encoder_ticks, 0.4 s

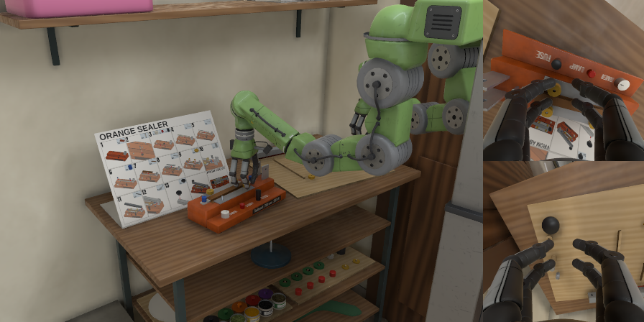R joints 25 -28 87 56 114 155 23, 421 -359 135, 0 0 -100, 43 90 0, 28, tips 18 -22 146, 18 22 146, -18 22 147, -18 -22 147. L joints -1 -1 60 53 122 146 49, 538 190 96, 0 0 -100, -29 96 0, 24, tips 19 20 147, 18 -20 146, -18 -26 147, -18 22 147. Torso joints 706. Base. Camera -373 1157 716, 64 -67 -38, -73 -69 -1
2337,1735,3037,2686,3342,3815,2315,28,18,-22,146,18,22,146,-18,22,147,-18,-22,147,2038,2034,2732,2651,3431,3706,2611,24,19,20,147,18,-20,146,-18,-26,147,-18,22,147,706,0,0,2048

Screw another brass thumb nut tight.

2338,1735,3032,2689,3344,3813,2318,28,18,-22,146,18,22,146,-18,23,147,-18,-22,147,2050,2045,2653,2752,3360,3791,3105,24,19,20,146,18,-20,147,-18,-21,147,-18,21,147,708,0,0,2048
